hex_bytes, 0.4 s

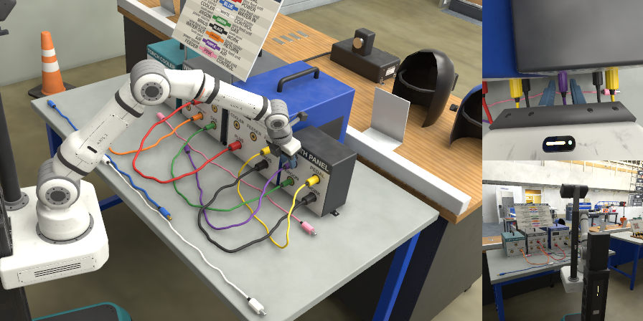R 225 1011 1406, 29 92 26, 66 0 -75, 28. Base. Camera 1162, 4 59 81, 100 -7 0

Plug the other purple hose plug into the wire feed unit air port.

79061D63988F8036B0BDC800800800
